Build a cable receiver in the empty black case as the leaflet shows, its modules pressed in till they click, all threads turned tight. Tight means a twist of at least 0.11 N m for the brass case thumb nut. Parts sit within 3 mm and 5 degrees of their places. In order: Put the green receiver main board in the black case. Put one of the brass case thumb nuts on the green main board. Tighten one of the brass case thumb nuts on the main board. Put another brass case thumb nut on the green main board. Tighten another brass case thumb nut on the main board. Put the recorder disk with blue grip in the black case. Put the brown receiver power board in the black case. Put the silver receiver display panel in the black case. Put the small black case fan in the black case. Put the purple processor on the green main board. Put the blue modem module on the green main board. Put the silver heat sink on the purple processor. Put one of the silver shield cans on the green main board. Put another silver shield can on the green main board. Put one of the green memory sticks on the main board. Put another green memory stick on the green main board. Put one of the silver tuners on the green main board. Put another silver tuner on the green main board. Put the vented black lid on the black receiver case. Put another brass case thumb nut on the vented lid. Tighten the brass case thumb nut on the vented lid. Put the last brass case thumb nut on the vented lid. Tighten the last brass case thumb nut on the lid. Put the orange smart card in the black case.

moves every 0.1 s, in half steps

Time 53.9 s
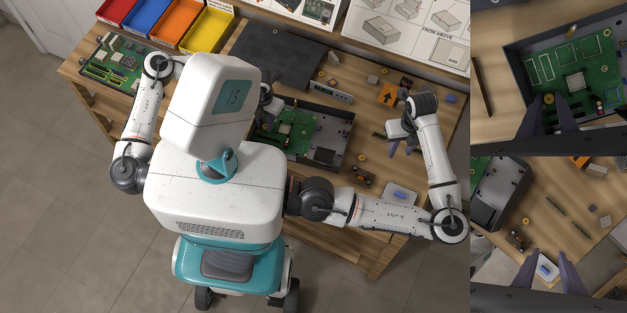C563 R592826411500600500600500510040e599780339 L492853455500600499591500459027e421762453

L500500500501394502500
L500500500500394500500
L500500500500396500500
L500500500500396500500
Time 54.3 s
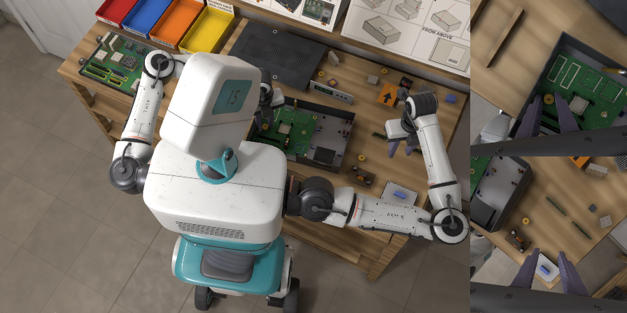C563 R592826411500600500600500510040e599780339 L492853455500600499592500538027e422760453

L500500500500402500495
L500500500501440502500
L500502500501480502500
hold
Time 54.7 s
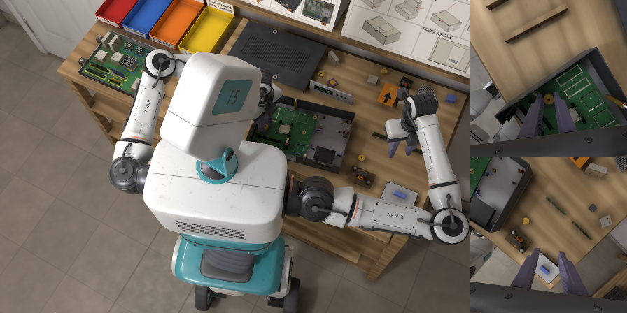C563 R592826411500600500600500510040e599780339 L492853455499600500572500569022e423758452

L500500500500500500495
hold
L500500500500500500495
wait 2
L500500500499546498500
L500500500499590498500
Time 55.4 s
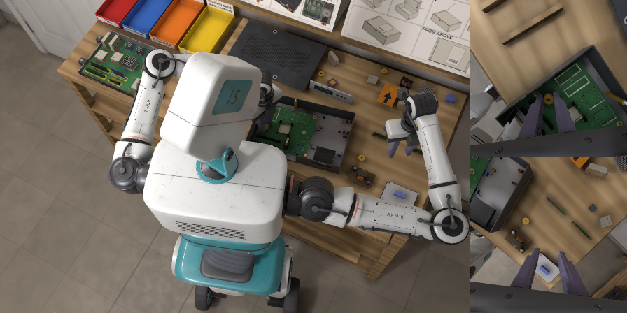C563 R592826411500600500600500510040e599780339 L492853455500600500581500558021e422759452

L500500500500604500500
L500500500500606500500
L500500500500604500500e498506501
L500500500500604500500
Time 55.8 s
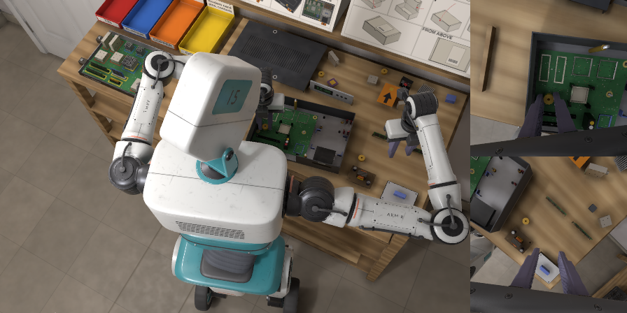C563 R592826411500600500600500510040e599780339 L492853455500600500598500482021e422761453

L500500500500606500500
L499500498499606498500
L499500498499604498500
L497500500500604500500
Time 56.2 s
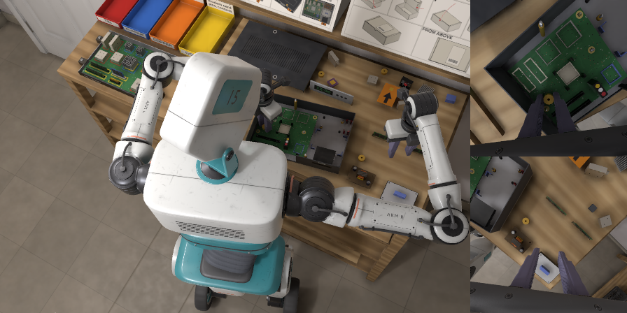C563 R592826411500600500600500510040e599780339 L492853455500600500555500416021e420764454

L498500501498606501500
L498500501498606501500
L498500501500604500500
L498500501500604500500
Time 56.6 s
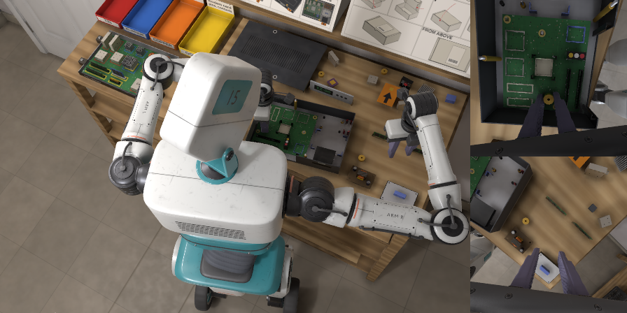C563 R592826411500600500600500510040e599780339 L492853455500600499477499403021e420766454

L498500501500604500500e500502500
L498500501500606500500
L498500501500606500500
L498500501500604500500
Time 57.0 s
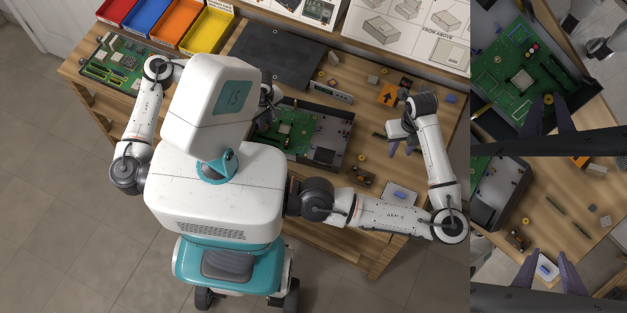C563 R592826411500600500600500510040e599781340 L492853455500600499414500449021e420767454

L498500501500604500500
L500500503500606500500
L500500503500606500500
L500500503500604500500
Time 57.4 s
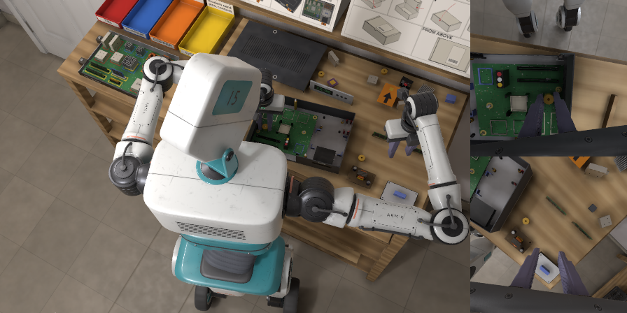C563 R592826411500600500600500510040e599781340 L492853455499600499404500527021e419769454

L500500503500604500500e500500500
L500500503499604498500
L501500502500606497500
L501500502502598499510
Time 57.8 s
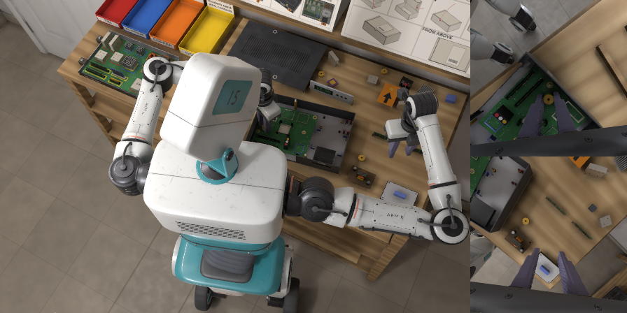C563 R592826411500600500600500510040e599780339 L492854455500600499453501588021e419770454

L501498502500560500506
L501498502500520500500
hold
L500500500500492500500
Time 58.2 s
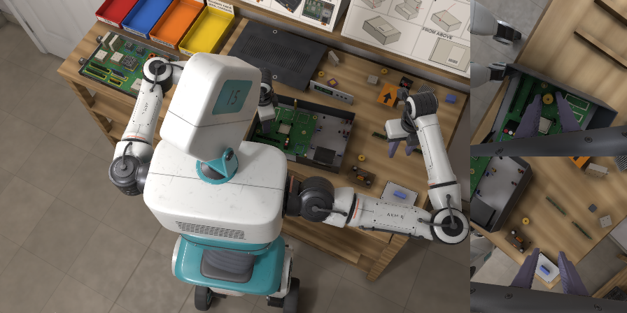C563 R592826411500600500600500510040e599780340 L492853455500600500478500598027e419770454

L500500497500456500500
L500498497500416500500
L500498500500398500500e502486499
L500500500500394500500
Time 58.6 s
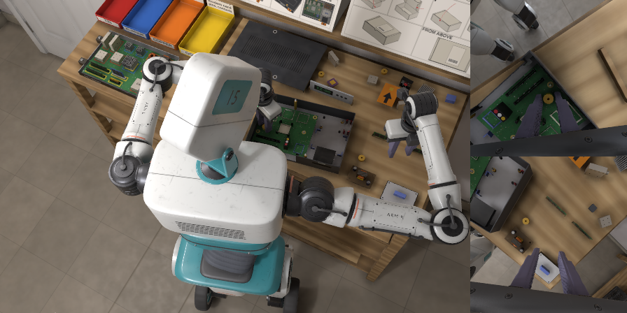C563 R592826411500600500600500510040e599781339 L492853455500600499431500573027e419769454

L500500500500394500500
L500500500500396500500
L500500500500396500500
L500500500500394500500
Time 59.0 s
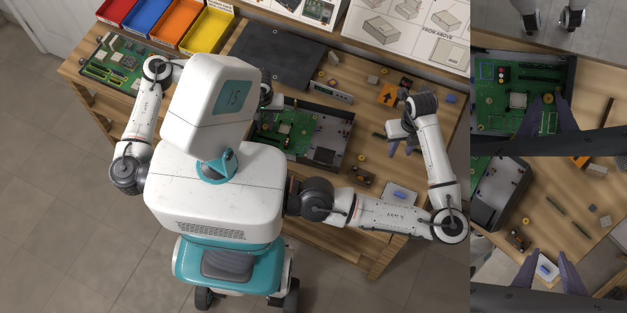C563 R592826411500600500600500510040e599781340 L492853455500600500400500501027e419768454

L500500500500394500500
L500500500500396500500
L500500500500396500500
L500500500500394500500
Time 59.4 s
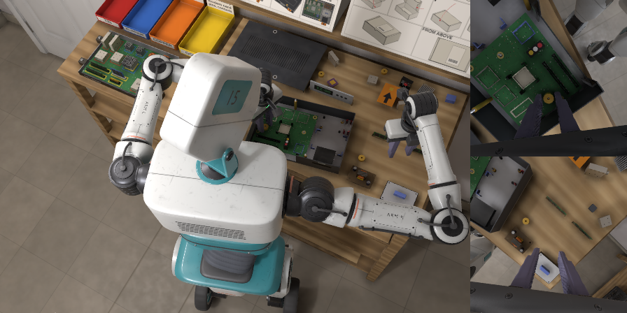C563 R592826411500600500600500510040e599781340 L492853455500600500430500428027e419767454

L500500500500394500500e506488498
L500500500500396500500
L500500500500396500500
L500500500500394500500
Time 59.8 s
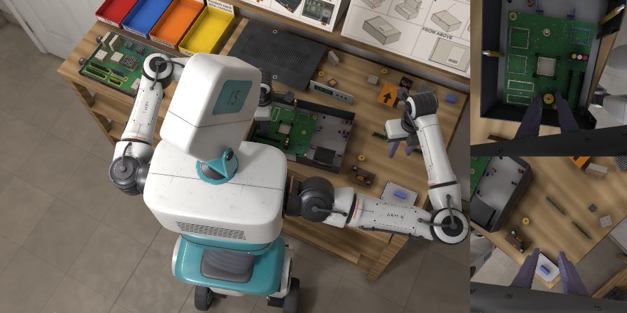C563 R592826411500600500600500510040e599781340 L492853455500600500504500400027e420765454

L500500500500394500500
L500500500500396500500
L500500500500396500500
L500500500500396500500e508484497
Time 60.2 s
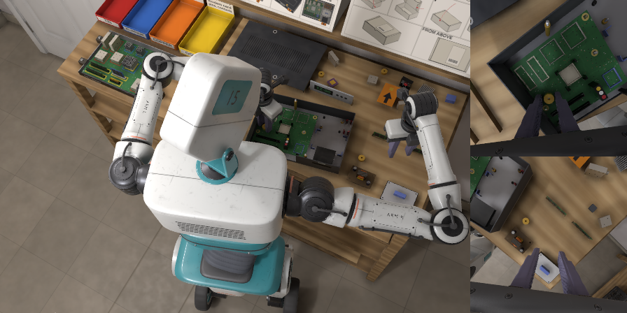C563 R592826411500600500600500510040e599781340 L492853455500600500575500434027e420763454

L500500500500396500500
L500500500500394500500
L500500500500394500500
L500498500501396502500
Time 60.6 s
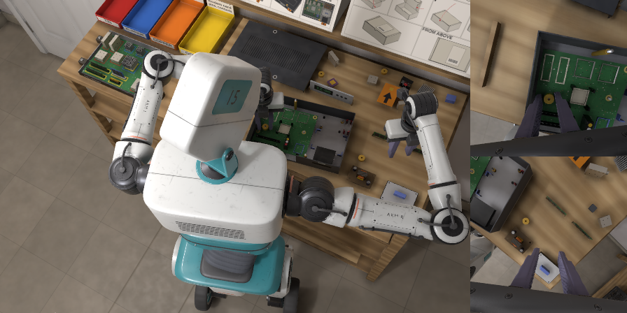C563 R592826411500600500600500510040e599780339 L492853455500600500600500509027e421760453

L500500500498396501500
L500500500500402500495
L500500500500440500500
L500502500500480500500
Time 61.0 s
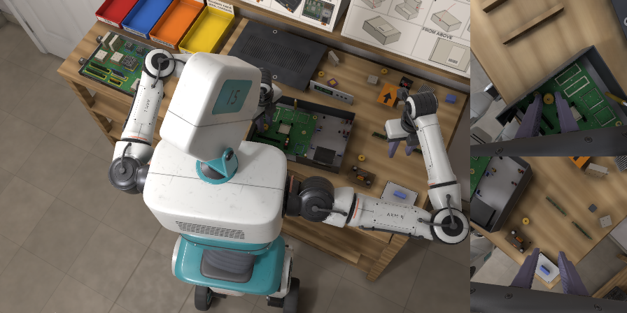C563 R592826411500600500600500510040e599780339 L492853455500600500573500568027e422758452

L500502500
L500502500500500500495
hold
L500500500
L500500500500500500495
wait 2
